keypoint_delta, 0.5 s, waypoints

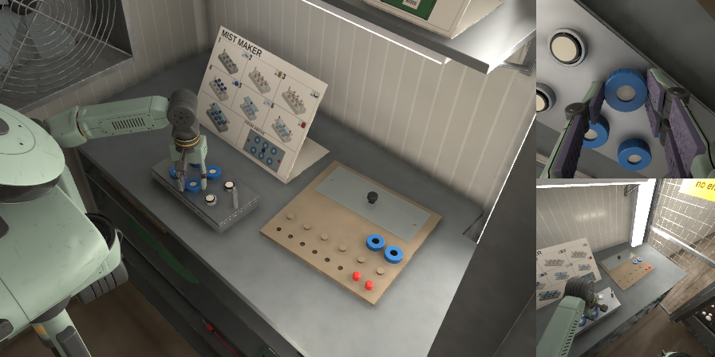R -201 1010 986, -1 100 0, -99 -1 13, 42. Camera 1074, 0 71 70, 100 0 0

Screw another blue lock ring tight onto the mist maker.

R500497501510500499490500501
